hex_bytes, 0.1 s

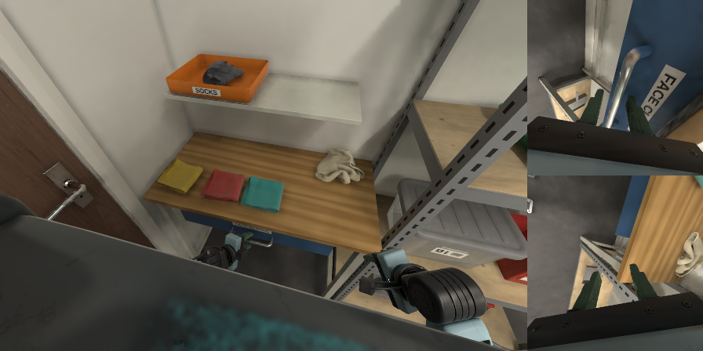R 277 549 189, -1 87 49, -30 -47 83, 48. L -57 747 362, 46 59 66, 17 -79 59, 38. Base. Head 15 47. Camera 1443, 0 73 68, 100 0 0

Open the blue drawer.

800800800800800800909800800800800800800B5E800800800800800
